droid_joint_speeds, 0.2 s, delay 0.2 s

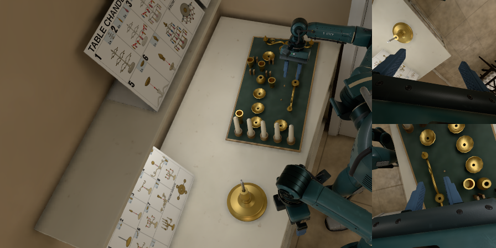R joints 113 138 -104 109 -77 93 -79, 166 -528 153, 28 39 -88, 81 -59 0, 39. L joints 153 22 -121 79 -35 102 -133, 398 122 520, 0 0 -100, 0 100 0, 110. Torso joints 437. Base. Camera 525 443 1626, 7 -52 -85, -95 22 -21

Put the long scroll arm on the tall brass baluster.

[0.04, -0.08, -0.23, -0.59, -0.04, -0.02, -0.70, 0.64, 0.00, 0.01, 0.00, 0.01, 0.00, 0.00, 0.00, 0.00, 0.000, 0.000, 0.000, 0.00]
